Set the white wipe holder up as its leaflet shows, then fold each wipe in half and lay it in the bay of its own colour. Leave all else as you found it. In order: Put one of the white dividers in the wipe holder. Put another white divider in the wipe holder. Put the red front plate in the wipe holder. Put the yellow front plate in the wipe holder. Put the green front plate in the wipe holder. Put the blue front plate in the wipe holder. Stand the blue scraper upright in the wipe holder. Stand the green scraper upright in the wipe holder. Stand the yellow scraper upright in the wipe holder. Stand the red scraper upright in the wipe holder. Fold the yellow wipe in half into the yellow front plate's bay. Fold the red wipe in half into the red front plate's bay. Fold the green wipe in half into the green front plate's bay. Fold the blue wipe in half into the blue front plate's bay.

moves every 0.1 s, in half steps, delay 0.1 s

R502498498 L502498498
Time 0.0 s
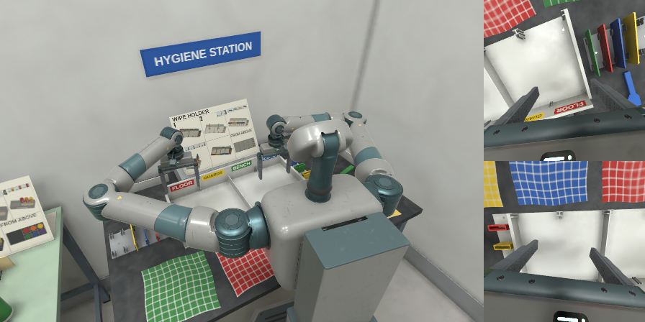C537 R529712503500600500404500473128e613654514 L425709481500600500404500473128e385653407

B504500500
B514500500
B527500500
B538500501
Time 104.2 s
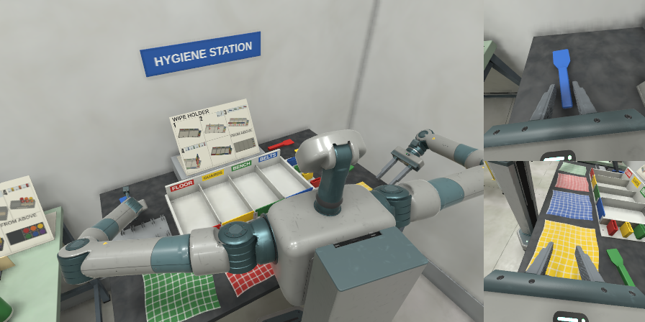C537 R652717490431564467457500590054e708657429 L356745481461571559584500555041e383665362

hold
hold
L500498498500498500460
hold
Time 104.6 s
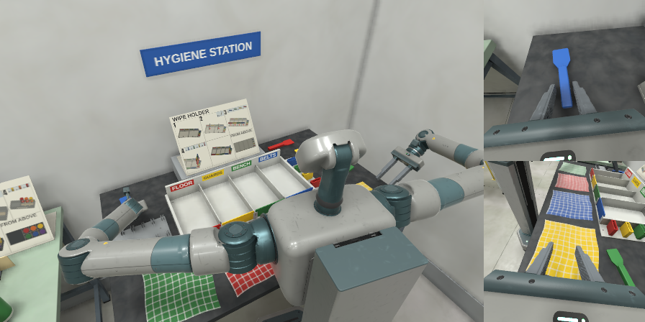C537 R652717490431564467457500590054e708657429 L356745481461571559584500555039e383665362

hold
L500498498500500500500
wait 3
L500496498
L500490498
L500474498
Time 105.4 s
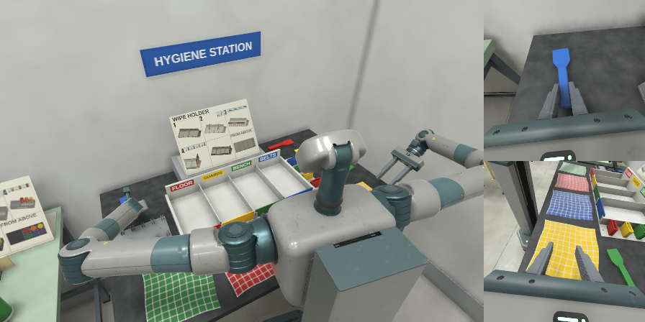C537 R652717490431564467457500590054e708657429 L356745481461571559583500555023e383665362

L502454500e498480494
L502436500
L506424498500502502500
L520418491496508506500
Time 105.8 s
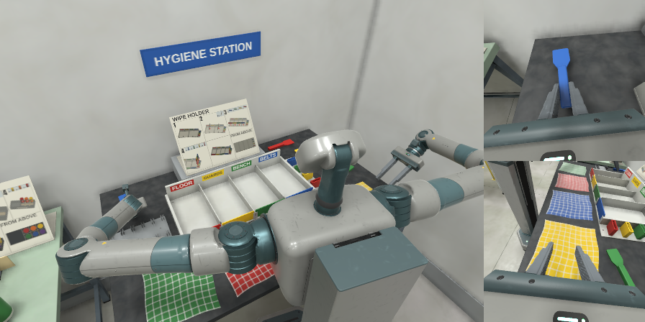C537 R652717490431564467457500590054e708657429 L357740481461571559583500555023e383663361

L538416485494516512500
L556416481490524518500
L571418476489532524500
L581420474487536526500
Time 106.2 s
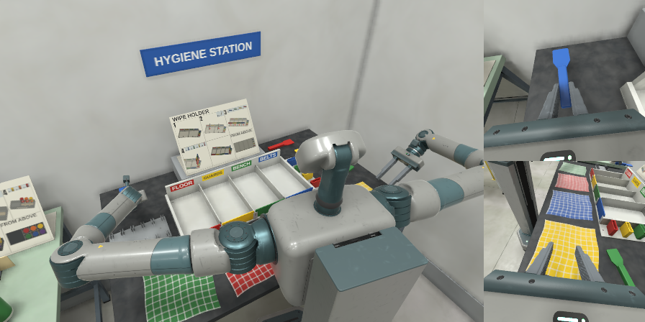C537 R652717490431564467457500590054e708657429 L361727479461570560587506549023e383660356

L587420476485538528500
L591430480485538528500
L596442487485538530500
L604456497485538530500
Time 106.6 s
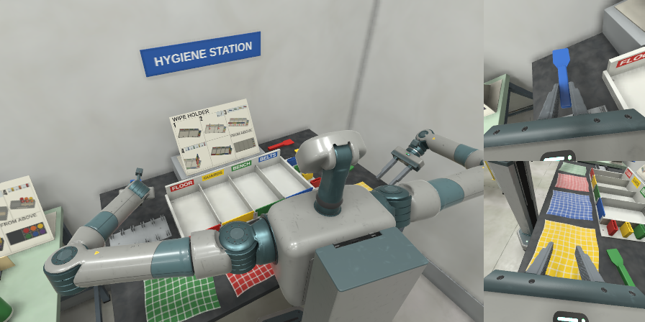C537 R652717490431564467457500590054e708657429 L374714476463569562592523530023e383658351

L610466505485538530500
L614472511485538528500
Re500500500 L614478513485538528500e496488558
L612478513485538528500e498484566
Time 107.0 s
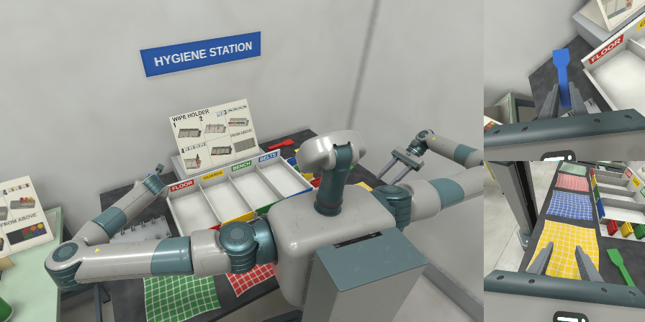C537 R652717490431564467457500590054e708657429 L392708476464568563591540508023e383657355

L612478511485538528500
L614478511485538528500
L614480513485538528500
L614480513485538528500
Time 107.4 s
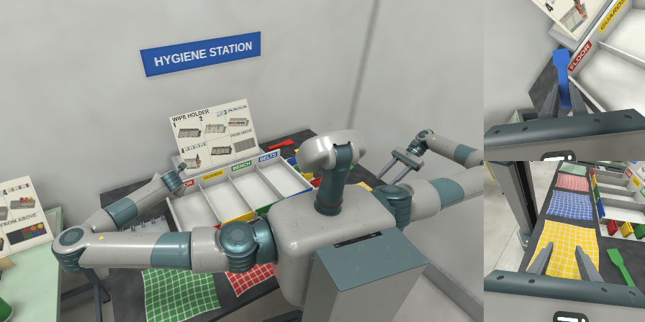C537 R652717490431564467457500590054e708657429 L410705478467569565583554485023e383655365

L614480513485538528500e513476604
L614478513485538530500e517466610
L616478511485538530500
L614478511485538530500
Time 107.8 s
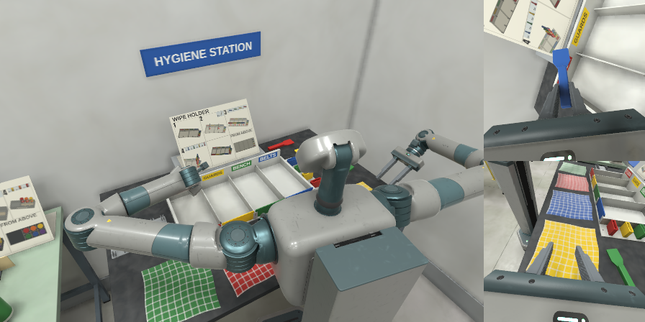C537 R652717490431564467457500590054e708657429 L428702481469569566568564464023e384652381

L614478511485538528500
L614478511485538528500e545456621
L614480513485538528500e557450625
L612482513487538528500e565448620
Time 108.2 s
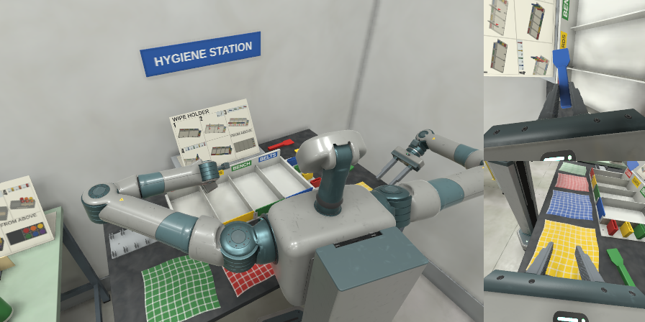C537 R652717490431564467457500590054e708657429 L446699483472570566547570446023e390646401

L608484515487538530500
L604488517489538530500
L603490521489538530500
L599492523491538530500
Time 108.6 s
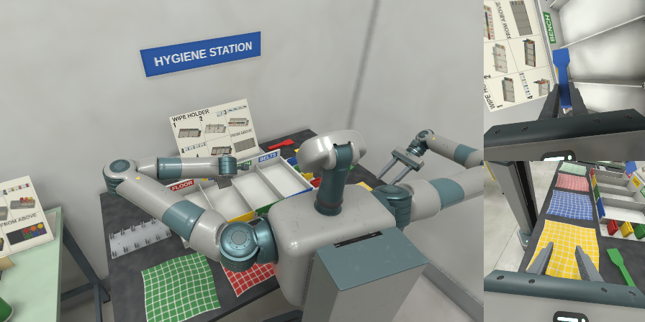C537 R652717490431564467457500590054e708657429 L464696486474570566523571433023e400638420

L597494523491538530500e590462592
L597494525491538532500
L599496523491538532500
L597496525491538532500
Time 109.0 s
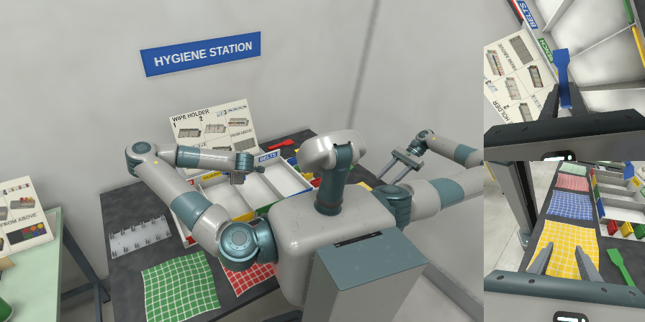C537 R652717490431564467457500590054e708657429 L480695491476570567496569427023e414632435

L597494525493538530500
L595494526493538530500
L595496524493538530500e597466553
L597496523491538530500
